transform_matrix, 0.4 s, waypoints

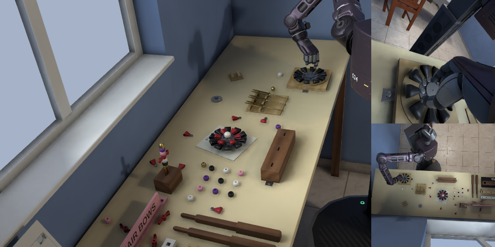R 56 -442 60, 0 0 -100, -27 96 0, 20, tips 12 17 105, 12 62 106, 5 37 62, -8 34 55, -18 33 50. Base. Camera 946 1152 1021, -16 -82 -55, -95 28 -13
matrix: -0.964 -0.265 0.002 0.056 -0.265 0.964 0.001 -0.442 -0.002 0.000 -1.000 0.060; gripper: 0.020; thumb: 0.012 0.017 0.105; index: 0.012 0.062 0.106; middle: 0.005 0.037 0.062; ring: -0.008 0.034 0.055; little: -0.018 0.033 0.050
base: 0.000 0.000 0.000

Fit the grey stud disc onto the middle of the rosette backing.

matrix: -0.964 -0.265 0.002 0.056 -0.265 0.964 0.000 -0.442 -0.002 0.000 -1.000 0.060; gripper: 0.061; thumb: 0.012 -0.010 0.103; index: 0.013 0.089 0.104; middle: 0.005 0.037 0.061; little: -0.018 0.033 0.049
